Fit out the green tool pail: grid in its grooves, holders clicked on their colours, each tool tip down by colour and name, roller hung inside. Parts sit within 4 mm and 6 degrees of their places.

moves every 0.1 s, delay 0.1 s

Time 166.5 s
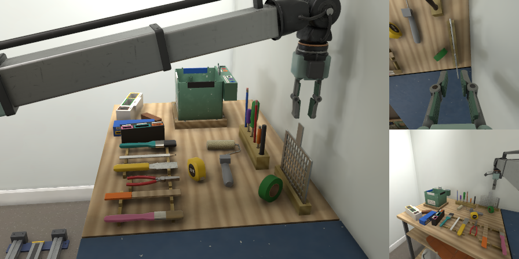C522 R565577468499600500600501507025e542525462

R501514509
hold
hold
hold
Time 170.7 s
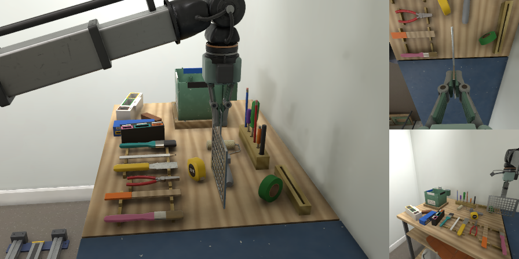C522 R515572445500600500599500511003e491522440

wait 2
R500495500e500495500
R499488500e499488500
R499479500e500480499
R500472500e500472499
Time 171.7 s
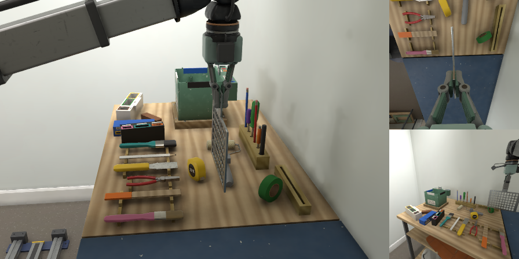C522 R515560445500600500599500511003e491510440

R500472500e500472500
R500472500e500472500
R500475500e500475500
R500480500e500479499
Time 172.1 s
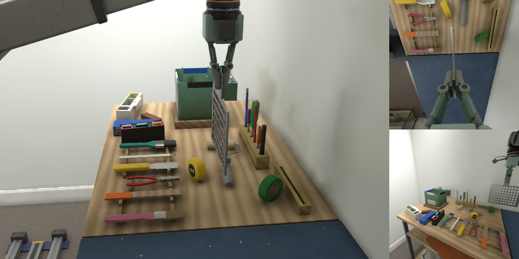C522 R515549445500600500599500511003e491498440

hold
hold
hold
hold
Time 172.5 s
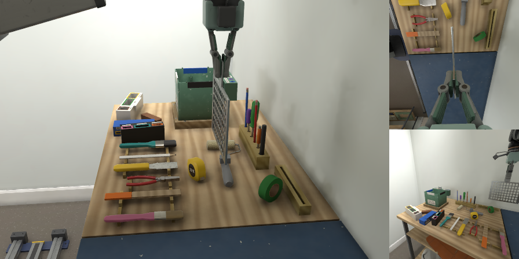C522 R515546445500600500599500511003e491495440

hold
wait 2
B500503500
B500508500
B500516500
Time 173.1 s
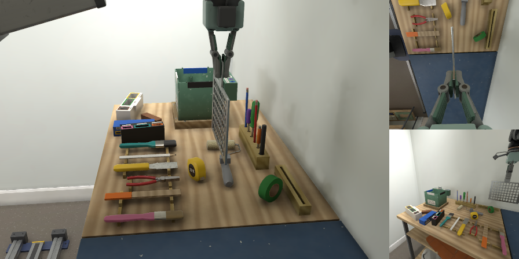C522 R515546446500600500599500511003e491495441

B500523500
B499530500
B499536500
R499498501 B500542500
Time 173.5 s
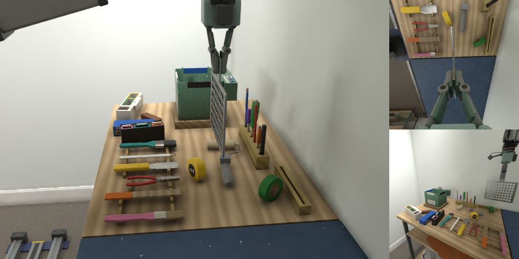C522 R513546456500600500599500511003e490495453

B499548500
B499553500
B500558501
B499562501
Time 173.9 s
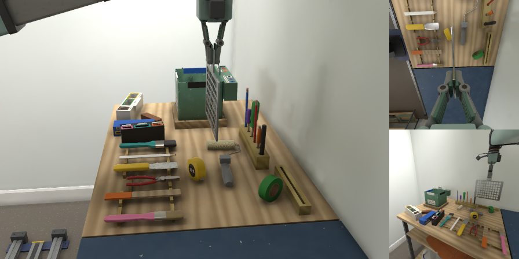C522 R511545475500600500599500511003e488495470

B499565500
B499568500
B499570500
B499571500
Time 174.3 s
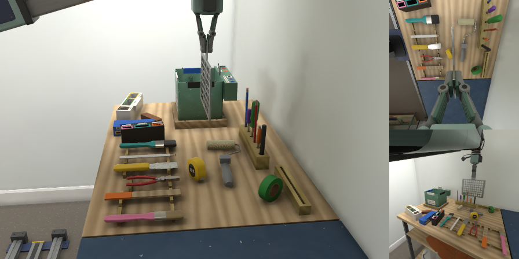C522 R508546507500600500599500511003e484495506

B499572500
B499572500
B499572501
B499570501
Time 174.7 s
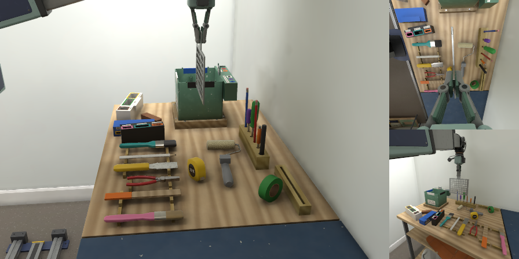C522 R505545538500600500599500511003e481495537

B499568500
B500565500
B500562500
B499558500
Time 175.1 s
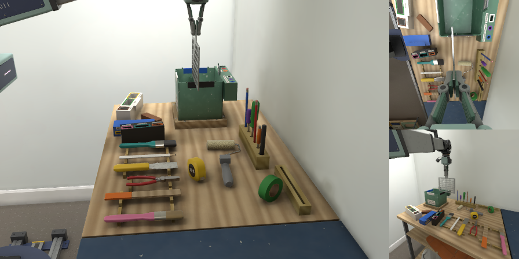C522 R502545568500600500599500511003e478495566

B499553500
B499548500
B500543500
B500537500
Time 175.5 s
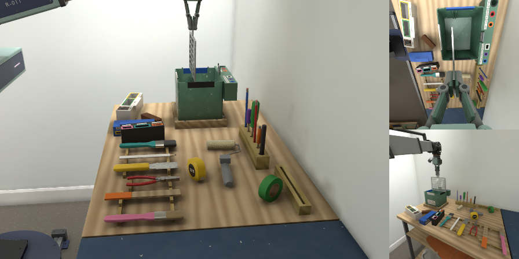C522 R499545590500600500599500511003e475495587

B499530501
B500523501
B500516500
B500509499
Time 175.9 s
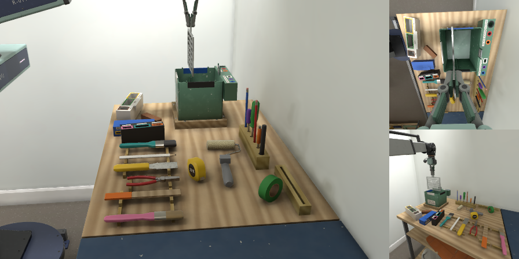C522 R498545603500600500599500511003e474495598

hold
hold
hold
hold
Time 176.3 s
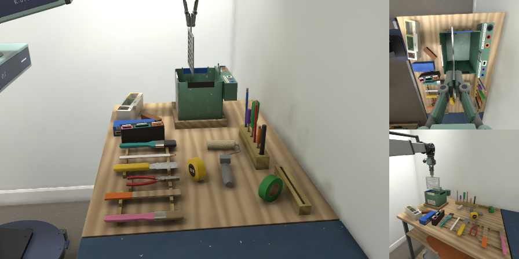C522 R498545603500600500599500511003e474495598

hold
hold
hold
R500493500502500500500
R501488501504500500500
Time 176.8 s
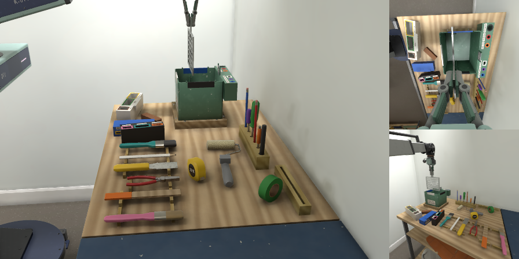C522 R498545604500600500599500511003e474495598

R503486501510500501500
R504489502514500501500
R505496501513500501500
R503501501509500500500
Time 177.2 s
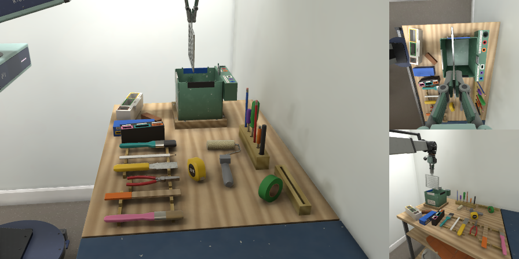C522 R499541604499599513599500511003e475492594

R501503501505500500500
R500501501
hold
R500499500
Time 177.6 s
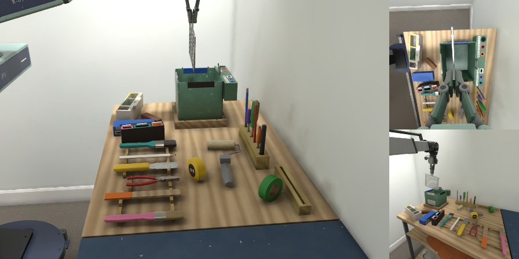C522 R499542604499598519599499511003e476493590

hold
R500498499
R500494500
R500489500
R499485503503499500500
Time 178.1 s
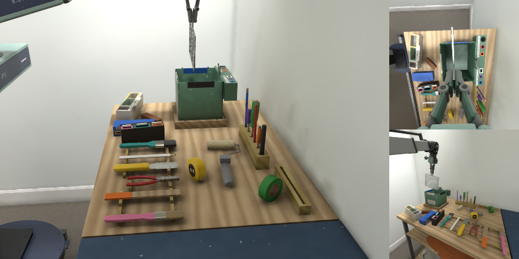C522 R499540604499598519599499511003e476491590

R499484505507499501500
R499487507511499501500
R499491508513499501500
R499496507510499501500
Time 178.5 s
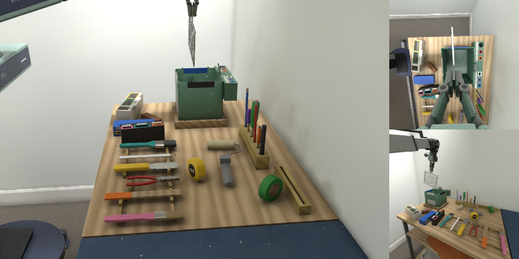C522 R499536607498595530599499512003e477489586

R499501505507499501500
hold
hold
R500500500
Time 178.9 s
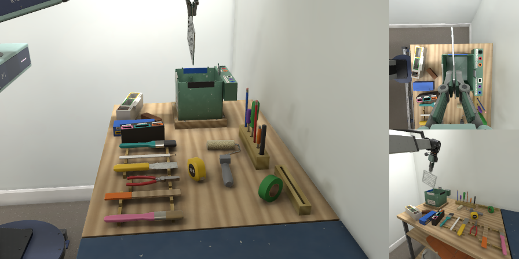C522 R499536608497594535599499513003e477490585

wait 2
R500501500
R500503500
R500505500
R500506500
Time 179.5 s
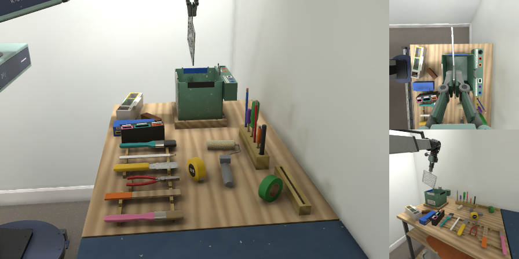C522 R499537608497594535599499513003e477491585

R500506500
R500506500
R500506500
R499506499
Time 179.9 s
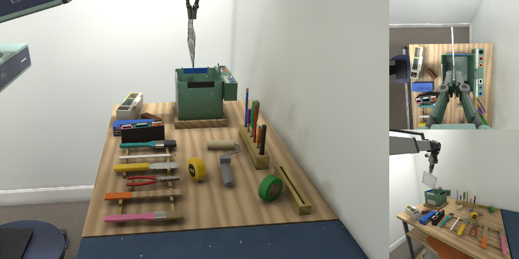C522 R499540608496594535599499513003e477493585

R499506499
R500506500
R500506500
R500506500
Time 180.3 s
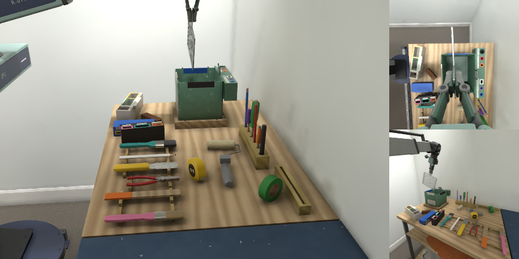C522 R499542608497594535599499513003e477495585

R500507500
R500507500
R500506500
R500506500
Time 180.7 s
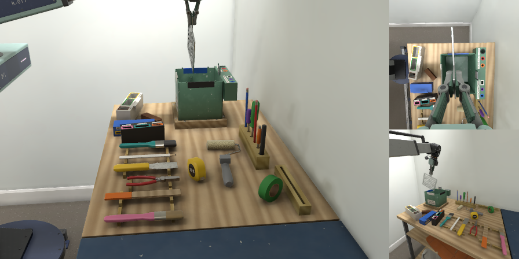C522 R499545608497594535599499513003e477498585

R500506500
R500506500
R500506500
R500506500
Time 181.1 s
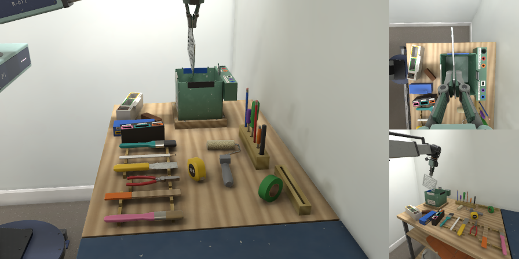C522 R499547608497594535599499513003e477500585

R500506500
R500505500
hold
hold
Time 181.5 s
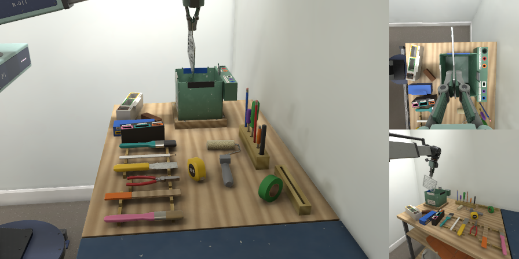C522 R499549608497594535599499513003e477501585

hold
R500506499
R500515499
R500528500
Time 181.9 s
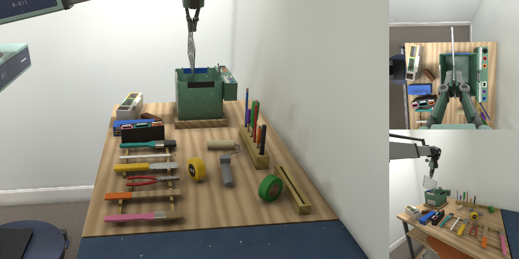C522 R499552608497594535599499513003e477503585

R500537500
R500551501
R501559504
R500563511
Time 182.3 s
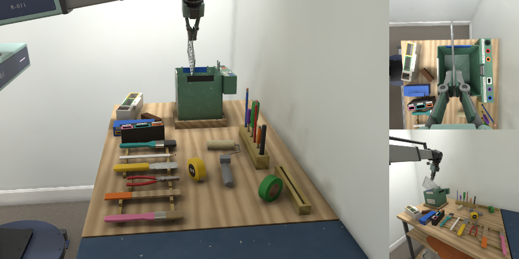C522 R499562604497593536599498512003e477513582

R500555515
R501501504 B500500500
hold
hold
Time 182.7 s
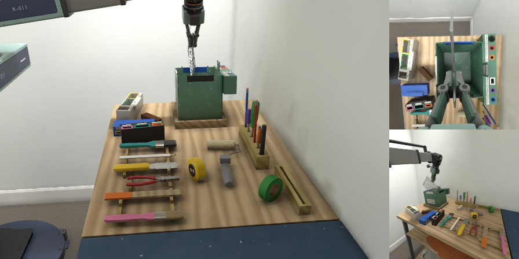C522 R500563604497594534599499513003e477513582

hold
hold
R500501502
R500501501
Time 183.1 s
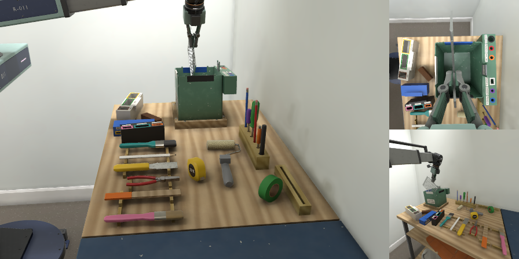C522 R500563604497594534599499513003e477513582

R500500501
R500498499
R500496497
R500494495
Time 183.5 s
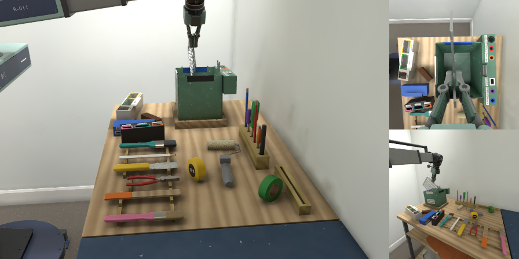C522 R500563604497594535599499513003e477513581

R500493494
R501493494
R501493495
R500494495499500500500
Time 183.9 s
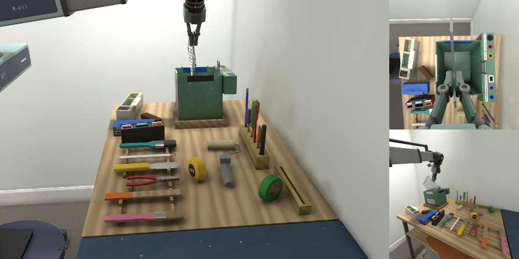C522 R500561602497594535599499513003e477512579

R500494496497500499500
R500495498494500499500
R500494500490501499500
R500494501485501499500
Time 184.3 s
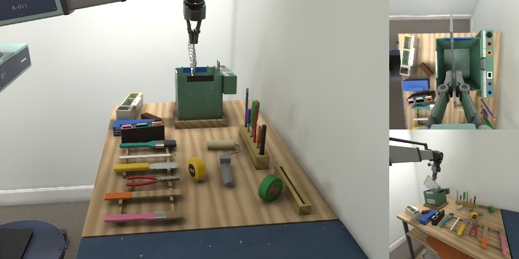C522 R500559600498595530599498513003e477509580

R499492502481501498500
R499491503478500497500
R500491503476501497500
R500491503476501498500
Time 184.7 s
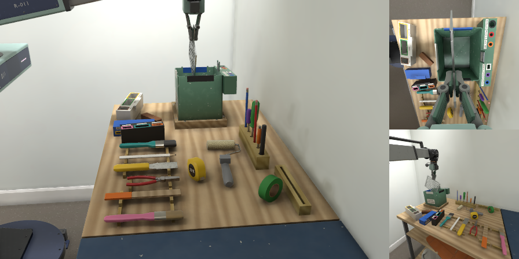C522 R500556601501600503599499512003e476504595

R500491503477501498500
R499491502479501498500
R499492502482501498500
R500494501486501498500
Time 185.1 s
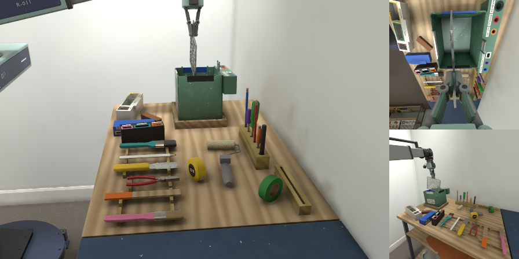C522 R500553602503597476599500511003e475503609

R500496501490500499500
R500497499
hold
hold
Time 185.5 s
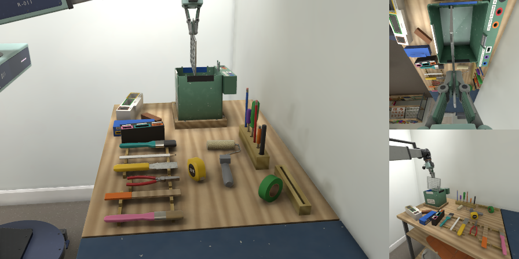C522 R500552602504595468599500511003e474503613

R499495504498500500500
R499491508497500499500
R498492511494500499500
R498496512492500499500
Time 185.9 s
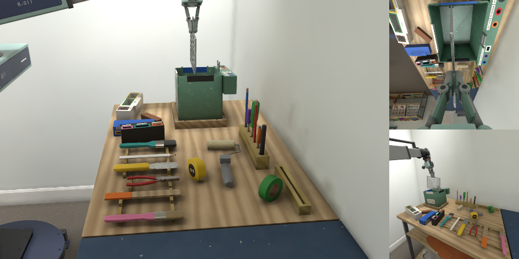C522 R500550604504594466599499511003e474502615

R498499512490500499500
R498500512489500499500
R498500510491500499500
R498500507494500499500
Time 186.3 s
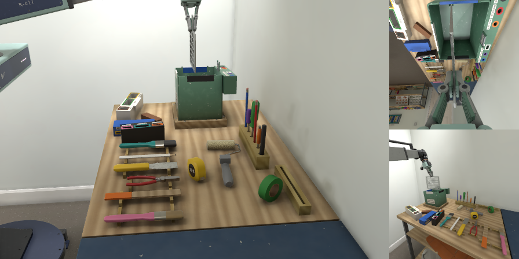C522 R499550609505588453599500511003e473504626

R499500504
R499500502498500500500
R500500501499500500500
hold
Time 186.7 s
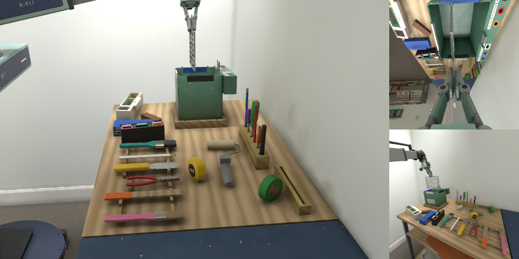C522 R499550610506587451599499511003e473505628

R500499500
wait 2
R500500500
R500502500
R500505500
R500506500
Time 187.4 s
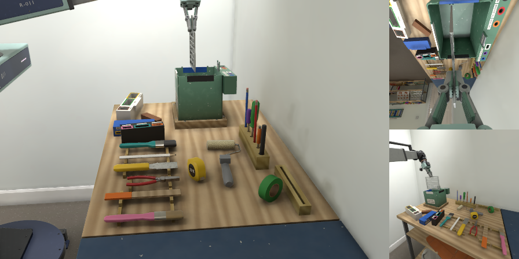C522 R499551609506587451599499511003e473506628

R500506500
R500506499
R500506499
R500506499
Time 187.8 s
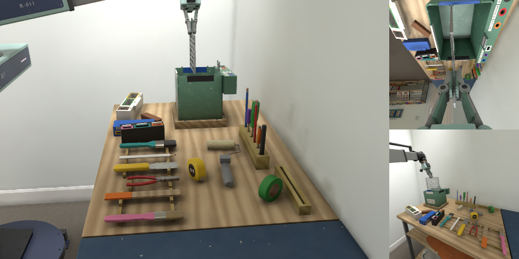C522 R499553609506587451599499511003e473508628

R500506500
R500507500
R500507499
R499507499
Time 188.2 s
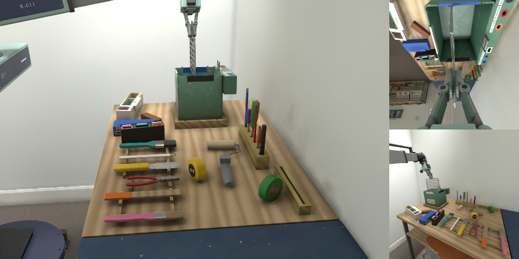C522 R499556609506587451599499511003e473510628

R499506499
R500506500
R500506500
R500506499
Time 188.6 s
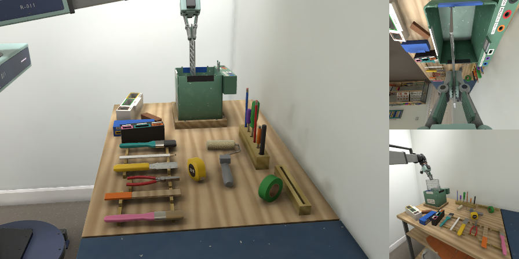C522 R499559609506587451599499511003e473513627

R500506499
R500506499
R500506500
R500506500
